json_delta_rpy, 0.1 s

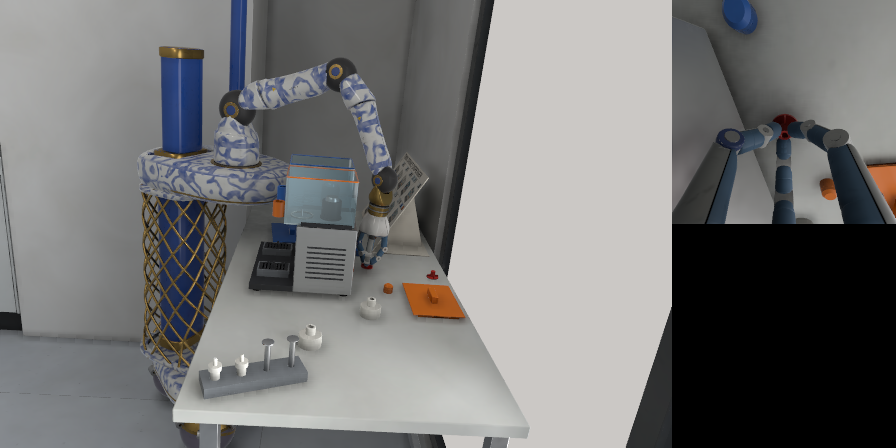R 528 28 756, -9 -2 -100, 97 -22 -8, 9, tips 0 -12 146, 11 7 146, -10 6 146. Base. Camera 1056 -1322 1349, -41 86 -32, 89 45 9

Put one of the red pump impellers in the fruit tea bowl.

{"arm": {"position": {"x": 3.0, "y": 0.2, "z": 17.6}, "rotation": {"roll": 0.0, "pitch": 0.0, "yaw": 1.7}, "grip": 0.00}}
